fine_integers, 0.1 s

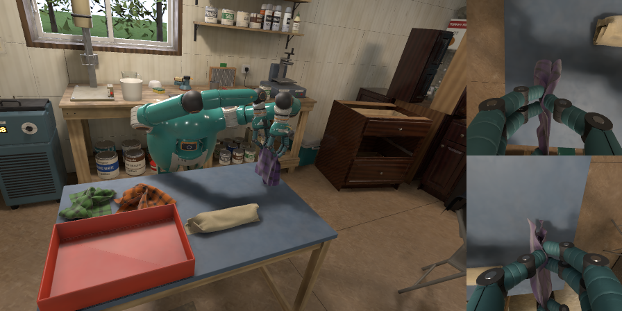R 403 273 183, 27 11 -96, -6 99 10, 0, tips 0 -6 143, 12 7 144, -12 6 145. L 513 276 200, 9 1 -100, 2 -100 0, 0, tips 0 7 143, 12 -8 145, -12 -8 145. Base. Camera 1330 -352 689, -79 40 -46, 40 91 11
40315,27270,18305,-643,28617,1584,0,0,-632,14279,1152,653,14447,-1151,569,14547,51337,27618,19966,-31338,-235,-1448,0,0,699,14298,1152,-753,14498,-1151,-800,14521,0,0,0

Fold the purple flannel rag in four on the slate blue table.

41181,27068,17771,-581,27848,1409,0,0,954,13440,1151,-507,13921,-1151,-940,13800,51964,27405,20487,-31250,-238,-2419,0,0,-974,13389,1152,625,13861,-1152,681,13820,-11,1,0
